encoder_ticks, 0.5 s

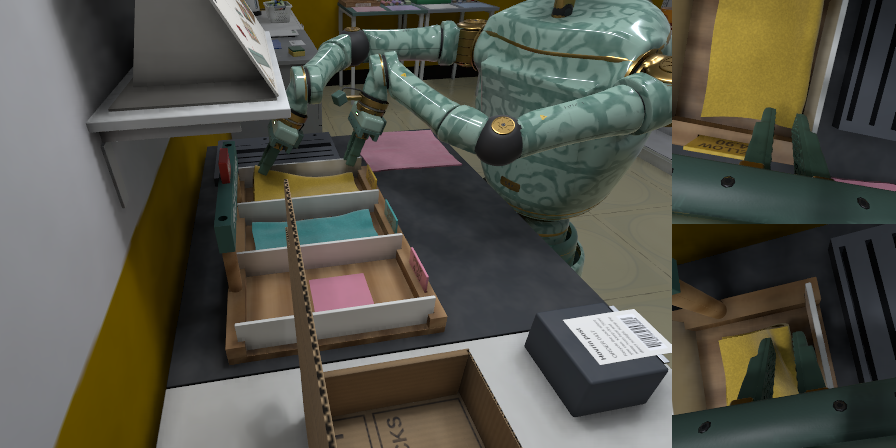R joints 105 35 -94 78 87 -87 95, 718 -254 83, 48 -18 -86, -34 -94 0, 19. L joints 88 -19 -70 70 86 -119 98, 526 -185 85, 33 -12 -94, -35 -94 0, 18. Torso joints 190. Base. Camera 1014 583 522, -41 -71 -57, -86 51 -1
3242,2442,984,2940,3039,1054,3125,19,3045,1830,1250,2840,3026,698,3162,18,190,0,0,2048

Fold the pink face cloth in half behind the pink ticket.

3259,2442,988,2946,3061,1025,3131,16,3063,1829,1260,2848,3055,671,3182,18,190,0,0,2048
